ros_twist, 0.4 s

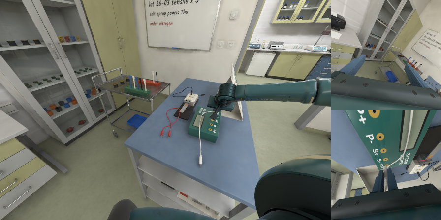R 498 -454 124, 47 -41 -79, 66 75 1, 11. L 323 462 241, 99 11 -7, 13 -94 31, 110. Base. Head -18 36. Camera 112 -27 483, 77 -25 -59, -31 -95 0

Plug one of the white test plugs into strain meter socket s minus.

right_twist: {linear: {x: 0.000, y: 0.000, z: -0.012}, angular: {x: 0.00, y: 0.00, z: 0.00}}
right_gripper: {position: 0.000}
left_twist: {linear: {x: 0.000, y: 0.000, z: 0.000}, angular: {x: 0.00, y: 0.00, z: 0.00}}
left_gripper: {position: 0.110}
cmd_vel: {linear: {x: 0.000, y: 0.000}, angular: {z: 0.000}}
head: {pan: 0.00, tilt: 0.00}
